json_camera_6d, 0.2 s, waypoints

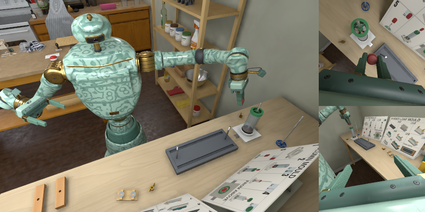R -465 37 733, 95 33 0, -20 59 -79, 110. L 385 -24 787, 30 82 49, -56 56 -61, 25. Base. Camera 770, -3 -73 -68
{"right": {"position": [-0.465, 0.037, 0.733], "rotation": [0.258, -0.742, -0.619, -0.201, 0.586, -0.785], "gripper": 0.110}, "left": {"position": [0.385, -0.024, 0.787], "rotation": [0.772, 0.093, -0.628, -0.561, 0.564, -0.606], "gripper": 0.025}, "base": [0.000, 0.000, 0.000]}

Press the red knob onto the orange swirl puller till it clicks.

{"right": {"position": [-0.465, 0.037, 0.733], "rotation": [0.258, -0.742, -0.619, -0.200, 0.586, -0.785], "gripper": 0.110}, "left": {"position": [0.428, -0.041, 0.782], "rotation": [0.803, 0.047, -0.595, -0.502, 0.591, -0.631], "gripper": 0.015}, "base": [0.000, 0.000, 0.000]}
